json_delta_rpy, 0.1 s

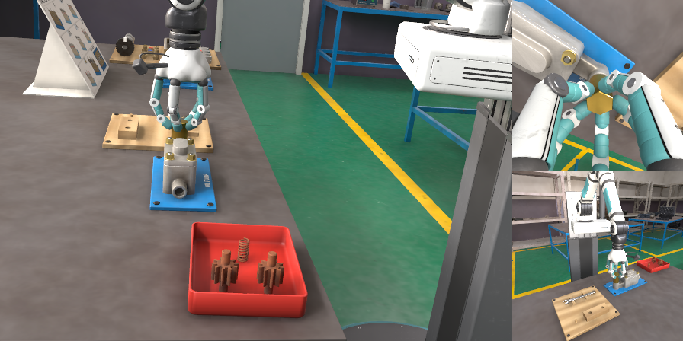R 577 58 98, 0 0 -100, -12 -99 0, 25, tips 0 -20 145, 20 -12 146, 18 15 146, -5 18 145, -17 -1 145. Camera 347 1198 441, 6 -94 -35, -99 -10 9

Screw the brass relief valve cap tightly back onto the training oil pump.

{"arm": {"rotation": {"roll": -0.2, "pitch": -0.4, "yaw": -2.6}, "grip": 0.06, "index": {"index_x": 0.2, "index_y": 2.0, "index_z": 0.0}, "middle": {"middle_x": 0.0, "middle_y": 0.9, "middle_z": 0.0}, "ring": {"ring_x": -1.0, "ring_y": -1.2, "ring_z": 0.0}, "little": {"little_x": 0.1, "little_y": -1.3, "little_z": 0.0}}}
